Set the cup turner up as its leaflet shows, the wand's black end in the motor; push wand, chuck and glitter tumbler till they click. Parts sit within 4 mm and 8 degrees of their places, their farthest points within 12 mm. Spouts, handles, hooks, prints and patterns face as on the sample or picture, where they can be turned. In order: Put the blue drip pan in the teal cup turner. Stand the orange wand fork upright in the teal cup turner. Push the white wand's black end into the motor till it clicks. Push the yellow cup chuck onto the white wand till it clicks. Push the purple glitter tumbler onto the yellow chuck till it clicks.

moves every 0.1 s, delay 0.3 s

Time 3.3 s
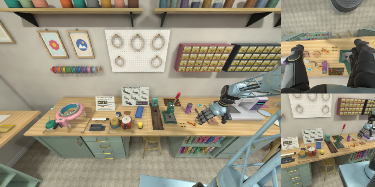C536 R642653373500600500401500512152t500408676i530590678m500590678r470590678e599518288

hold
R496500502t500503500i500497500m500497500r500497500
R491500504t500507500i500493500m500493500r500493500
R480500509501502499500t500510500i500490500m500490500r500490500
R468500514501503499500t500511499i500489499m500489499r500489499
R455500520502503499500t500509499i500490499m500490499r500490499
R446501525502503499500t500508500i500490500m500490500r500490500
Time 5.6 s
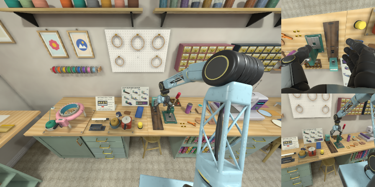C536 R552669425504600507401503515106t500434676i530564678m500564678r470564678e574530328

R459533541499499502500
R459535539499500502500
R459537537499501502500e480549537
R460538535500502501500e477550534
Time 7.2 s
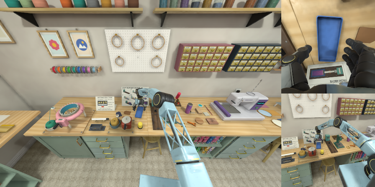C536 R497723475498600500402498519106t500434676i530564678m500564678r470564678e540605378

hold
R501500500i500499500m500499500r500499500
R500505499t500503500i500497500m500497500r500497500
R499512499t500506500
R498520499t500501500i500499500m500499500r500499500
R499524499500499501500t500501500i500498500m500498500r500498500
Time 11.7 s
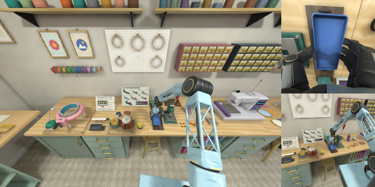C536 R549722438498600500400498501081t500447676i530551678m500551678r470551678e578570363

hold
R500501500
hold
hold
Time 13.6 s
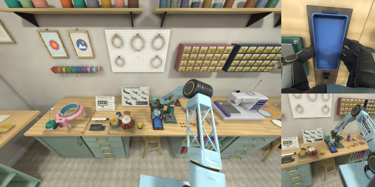C536 R551730437496600499400496500081t500447676i530552678m500551678r470551678e582576365

hold
Rt500514499i500492500m500492500r500492500
Rt500501500i500499500m500499500r500499500
Rt500499500i500501500m500501500r500501500
hold
Rt500499500i500501500m500501500r500501500
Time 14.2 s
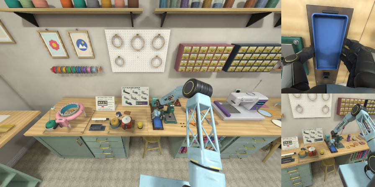C536 R551730437497600500400497500081t500447676i530552678m500552678r470552678e581575365

R501501499r500501500
Rt500494500i500504500m500504500r500505500
R500500500t500489500i500509500m500509500r500509500
R500497500t500484500i500512500m500512500r500511500
R500493499t500485500i500507500m500507500r500507500
R502483497501501501500t500494500r500503500
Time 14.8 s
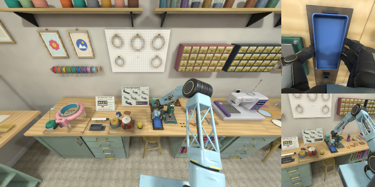C536 R551730437497600500400497500086t500445675i530555678m500555678r470555678e581575365

R504474493501503500500t500501500
R509469483501508500500
R515469472501513500500
R522472459502519501500
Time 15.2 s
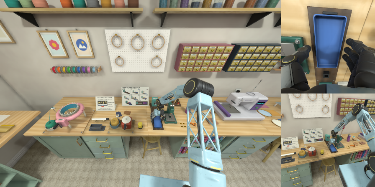C536 R551727436496600500400496500110t500431676i530564678m500564678r470564678e582572363

R527475451502523501500
R531478447502525502500
R534480448502526503500
R539483452501526504500
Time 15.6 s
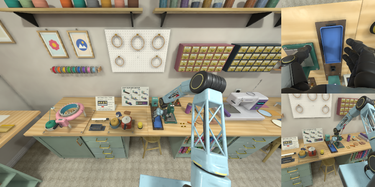C536 R557715426496600504402496518107t500433676i530564678m500564678r470564678e582556353

R546485458500526506500
R553488466499526509500e536485465
R559491472499526510500e535491470
R560494481498525511500e531498478
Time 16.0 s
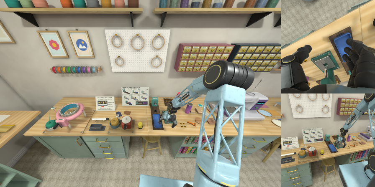C536 R571706404495599509415491552107t500433676i530564678m500564678r470564678e586540337

R560497489497525511500e531504485
R561502500497525511500e536513491
R563505509497526511500
R562509517496526511500
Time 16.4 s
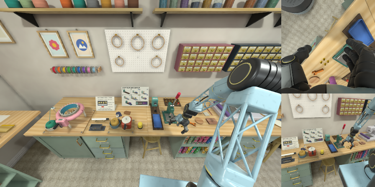C536 R594702392485598512442482580107t500433676i530564678m500564678r470564678e600535324

R561511523495525510500
R557514529495525509500
R554516534495524509500
R551517537495524509500
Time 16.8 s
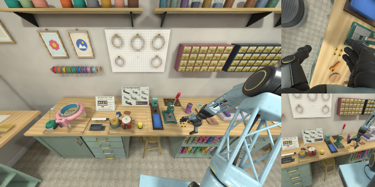C536 R619703395475596515479480596107t500433676i530564678m500564678r470564678e615543321

R550518540495523509500
R545520539495522508500
R540521535495519507500
R531522527497515505500
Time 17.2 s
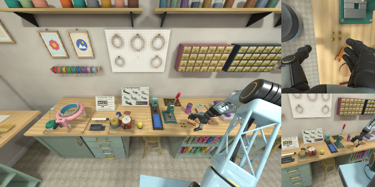C536 R642710408467593517516488598107t500433676i530564678m500564678r470564678e627560329

R520521519498510503500
R510517510499506501500
R503511505
R500505501
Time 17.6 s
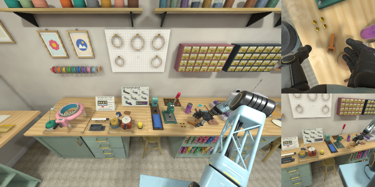C536 R659718422461590520543499590107t500433676i530564678m500564678r470564678e634580338

R500501500
hold
hold
Rt500508500i500492500m500492500r500492500
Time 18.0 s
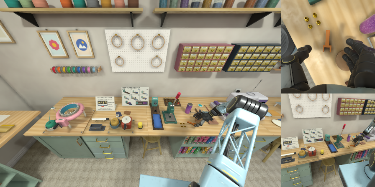C536 R662723425461590521548500588107t500433676i530564678m500564678r470564678e636587340

Rt500524500i500483500m500483500r500483500
Ri500483500m500483500r500485501
Ri500487500m500484500r500483499
Rm500490500r500483499
Rr500483498
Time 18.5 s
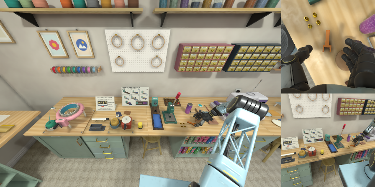C536 R662723425462590521548500588094t500440676i530558678m500558678r470558678e636586340

Rr500484497
Rr500484496
Rr500484496
Rr500485495
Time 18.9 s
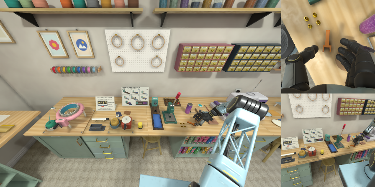C536 R662723425462590521548500588062t500456676i530545678m500542678r470537678e636586340

Rr500485494
Rr500485493
R500501500r500486493
R499505499r500486492
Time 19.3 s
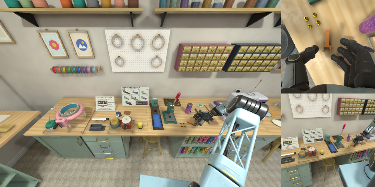C536 R662723425462590521548500588061t500457676i530545678m500541678r470518673e636586340

R499511498r500487492
R499518497r500487491
R500522498r500488491
R500519499r500489490
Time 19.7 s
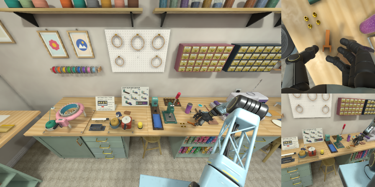C536 R662724425462590521548500588061t500457676i530545678m500541678r470501665e636587340

R500512500r500489490
R500505500r500490489
Rr500490489
Rr500493491
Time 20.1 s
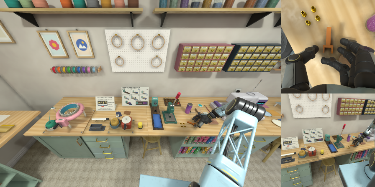C536 R662732424461590521547500588061t500457676i530545678m500541678r470487654e637592341

Rr500496492
Rr500498494
Rr500499495
Rr500500495
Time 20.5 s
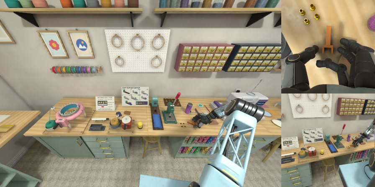C536 R662733424462590521548500588061t500457676i530545678m500541678r470475641e638593341

Rr500500495
Rt500512500m500489500r500500495
Rt500514500r500500495
Rm500489500r500500495
Rm500489500r500500495
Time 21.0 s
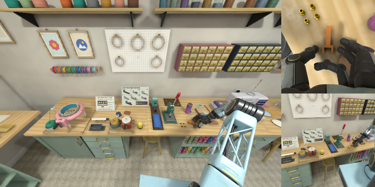C536 R662733424462590521548500588061t500457676i530545678m500541678r470473632e638593341

Rm500491500r500501495
Rr500501495
Rt500502500m500492499r500501495
Rt500504500m500489498r500501496
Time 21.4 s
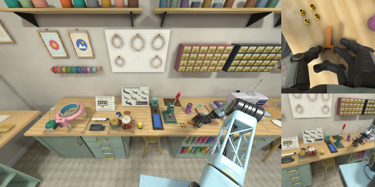C536 R662733424462590521548500588034t500470676i530545678m500528679r470473626e638593341

Rt500506500m500487497
Rt500508499m500486495
Rt500510498
Rt500512497
hold
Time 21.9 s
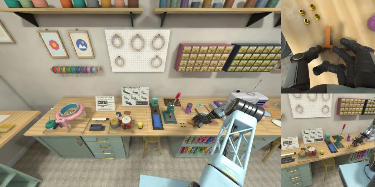C536 R662733425462590521548500588032t500469677i530545678m500524679r470475619e638593341

hold
R499497500
R499492499501500500500
R495483498502499499500
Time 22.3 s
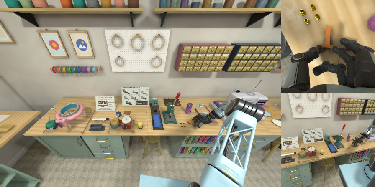C536 R662733424462590521548500588031t500470677i530545678m500524679r470475619e638593341

R489476494504496498500
R476472489508491496500
R464474483512487494500
R455478478516483491500
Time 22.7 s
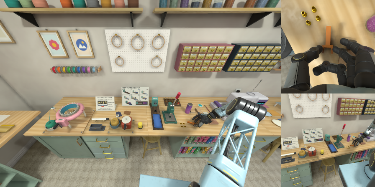C536 R661730424462590522547499588031t500470677i530545678m500525679r470475619e637590340

R450482476517481490500
R447484476517481489500
R446484477517481488500
R443485478517481486500
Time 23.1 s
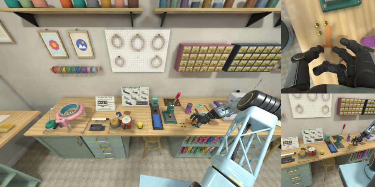C536 R648720418466589530530480593031t500471677i530545678m500525679r470475619e637571329

R440485481518481485500
R437486485518482484500
R437485489518483484500
R437485496518483483500e516515489
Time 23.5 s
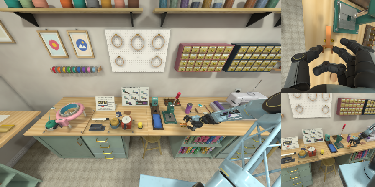C536 R625713409473586544498454589031t500471677i530545678m500525679r470475619e641560311

R439486503518484482500e507515507
R442489514516486482500e494512528
R446490526515488482500
R451492535514489482500e477512550
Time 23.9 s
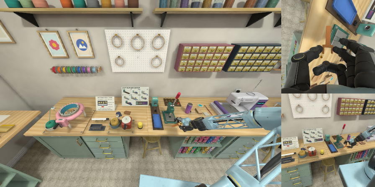C536 R599706405480578559464439570031t500471677i530545678m500525679r470475619e649562301

R456494538513490483500e473513551
R462495540512491483500e466510551
R467495544511491482500e460505549
R470496548511491481500e457505546
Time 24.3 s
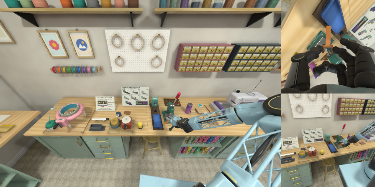C536 R577702414488568572436439547031t500471677i530545678m500525679r470475619e643566316

R476497554510490480500e455505543
R480498559509489478500e453506540
R482498562509490477500e452507537
R484499561509490477500e454510534
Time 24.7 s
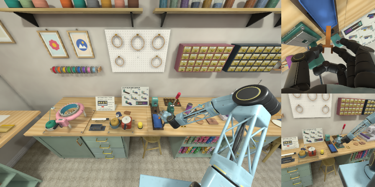C536 R562700433494558581416453528031t500471677i530545678m500525679r470475619e627569337

R486503555508492479500e458513531
R489508546506494483500e465517527
R493515531504496488500
R497517518502498493500
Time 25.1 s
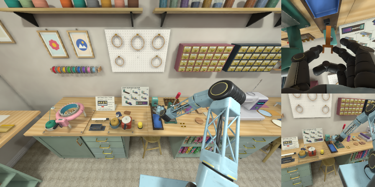C536 R554699458498549587402480509031t500471677i530545678m500525679r470475619e608572352

R500515507501499497500
R501510502
R501506500
hold
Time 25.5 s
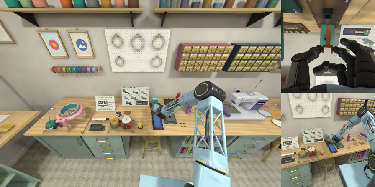C536 R551704472500543590400498501031t500471677i530545678m500525679r470475619e597579362

hold
hold
hold
hold
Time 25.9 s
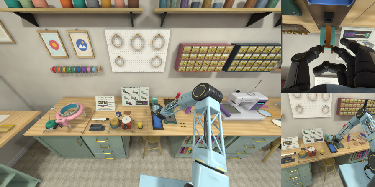C536 R551707473500543590400499501031t500471677i530545678m500525679r470475619e597582363

hold
R501502499
R501504499499501499500
R501506499498501499500
R500507499497501499500
R501509499
R500509499e501507503
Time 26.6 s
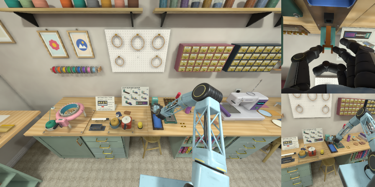C536 R551708472501543590400499501031t500471677i530545678m500525679r470475619e596582363

R500508500e503507502
R500507500e502507502
R500508500e500507503
R500509500e501508503
